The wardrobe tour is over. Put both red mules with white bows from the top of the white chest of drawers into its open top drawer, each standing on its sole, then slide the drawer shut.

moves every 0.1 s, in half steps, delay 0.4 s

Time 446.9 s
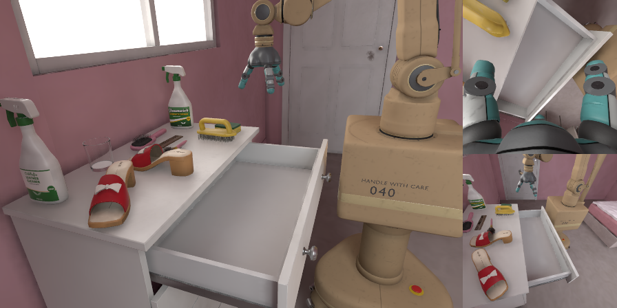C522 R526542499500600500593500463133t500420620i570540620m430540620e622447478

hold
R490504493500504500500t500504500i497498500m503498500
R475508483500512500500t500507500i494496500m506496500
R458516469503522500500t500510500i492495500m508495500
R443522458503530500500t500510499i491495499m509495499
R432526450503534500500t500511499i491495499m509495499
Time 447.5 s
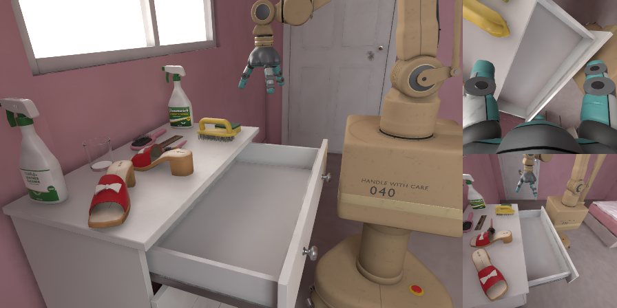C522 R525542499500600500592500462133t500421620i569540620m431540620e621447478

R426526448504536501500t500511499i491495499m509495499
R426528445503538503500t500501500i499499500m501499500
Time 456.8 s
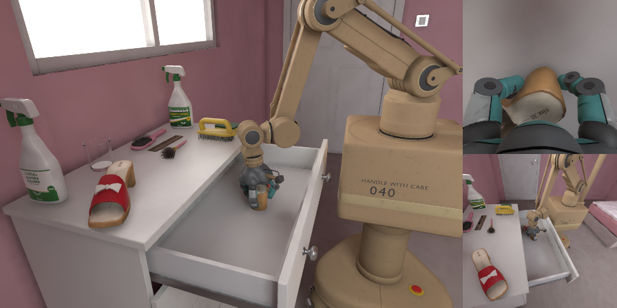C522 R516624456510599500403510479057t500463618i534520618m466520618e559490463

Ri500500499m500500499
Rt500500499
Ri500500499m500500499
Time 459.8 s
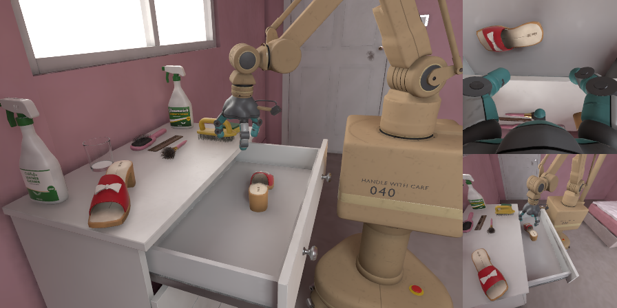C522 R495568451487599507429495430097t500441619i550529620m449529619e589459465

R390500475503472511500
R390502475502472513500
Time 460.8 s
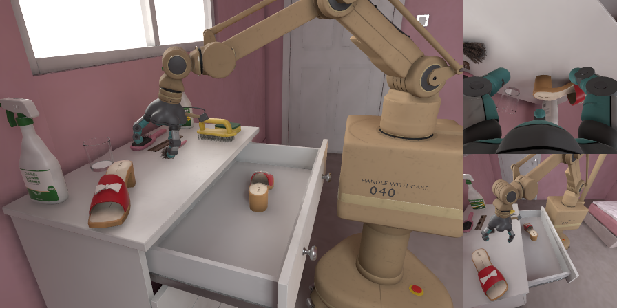C522 R443567439466594502471491405097t500441619i550529620m449530619e561488459

R480502495
hold
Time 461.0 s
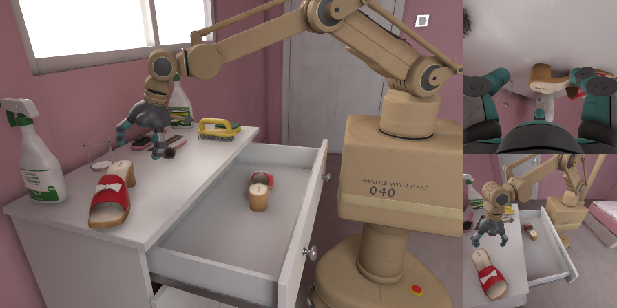C522 R431567436462593499482492402097t500441619i550529620m449530619e556497458

hold
R496516499500496503500
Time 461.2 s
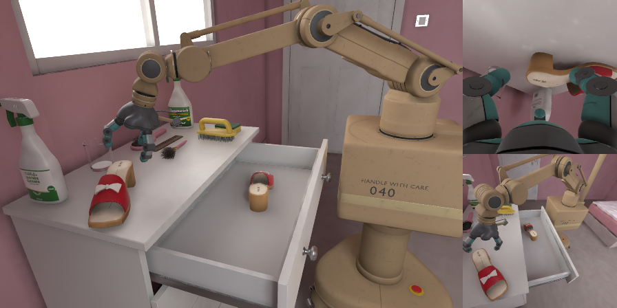C522 R427567435461592498485492401097t500441619i550529620m449530619e553504458

R487534496499494504500
R484550496
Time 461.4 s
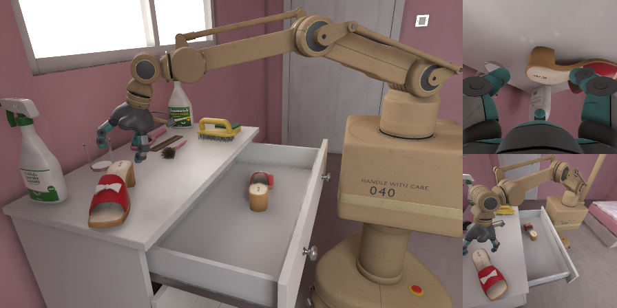C522 R425567435461592497486491401097t500441619i550529620m449530619e553505458

R483556498500498503500
R483554498
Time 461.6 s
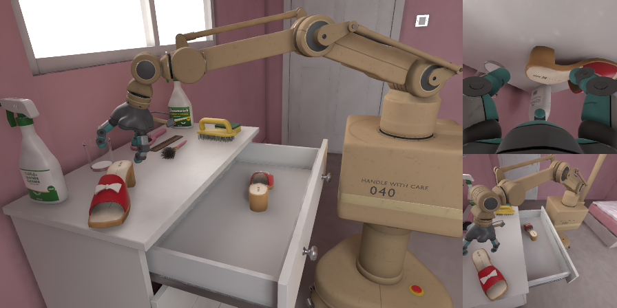C522 R425567435460592497487491401097t500441619i550529620m449530619e553505458

R486550498
R490542499
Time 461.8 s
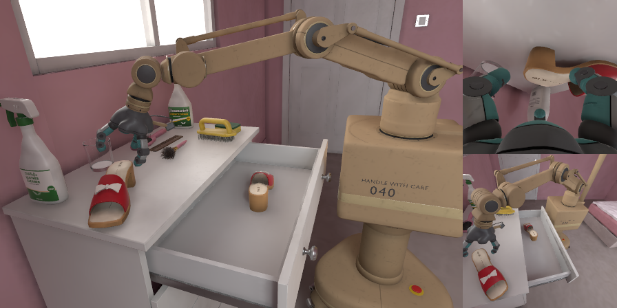C522 R424572434459591496489491401097t500441619i550529620m449530619e551509458

R493532499
R494516500
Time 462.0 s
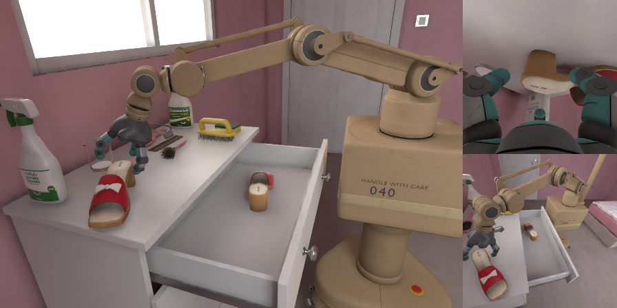C522 R422578434458591496490491401097t500441619i550529620m449530619e550515457

hold
hold
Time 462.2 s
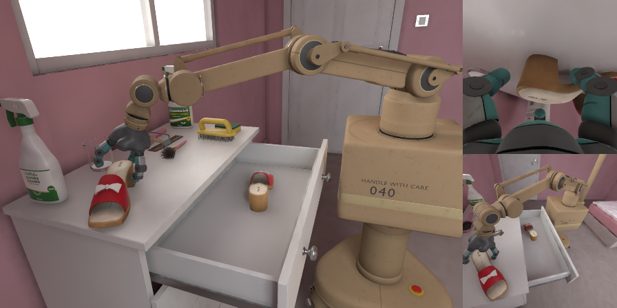C522 R421583434458591496490491401097t500441619i550529620m449530619e549520457

hold
Rt500502500i498499500m502499500
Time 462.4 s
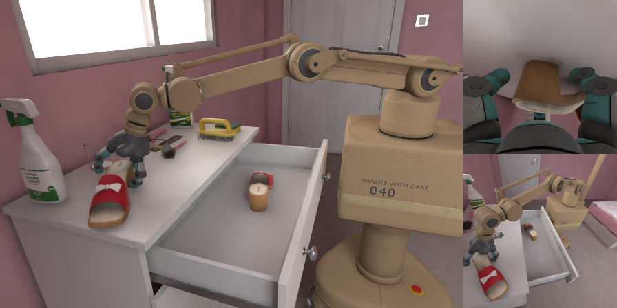C522 R420586434458591496490491401097t500441619i550529620m449530619e548523457

Rt500506500i495497500m505497500
Rt500509500i493496500m508496500
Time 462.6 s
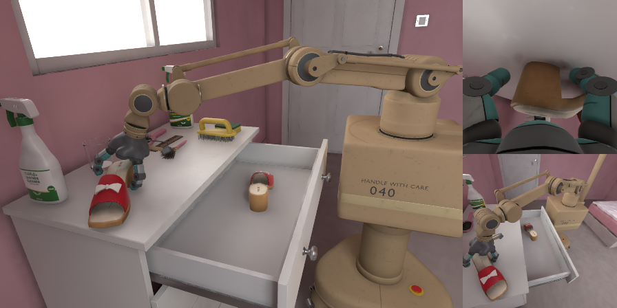C522 R420586434458591496490491401096t500441619i550529620m449529619e548523457

Rt500511500i491495500m510495500
Rt500511500i490494500m510494500
Rt500511500i490494500m510494500
